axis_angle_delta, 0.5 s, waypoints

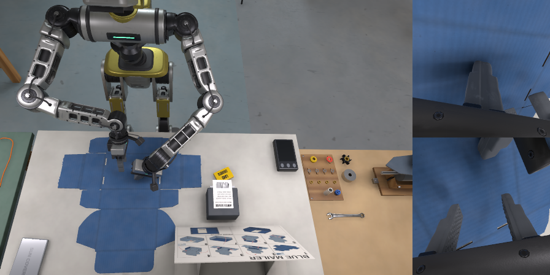R 461 -25 51, 43 0 -90, 90 0 43, 50. L 504 33 16, 1 -48 -88, -1 -88 48, 0. Base. Camera 937 195 1176, -47 10 -88, 4 100 9

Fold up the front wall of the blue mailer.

right position: -1.6 0.1 1.7; rotation: 0.01 1.00 0.00 8.8
left position: -0.3 0.0 -0.9; rotation: 0.45 0.85 -0.27 0.9; gripper: 0.0
base: -0.1 0.0 0.0
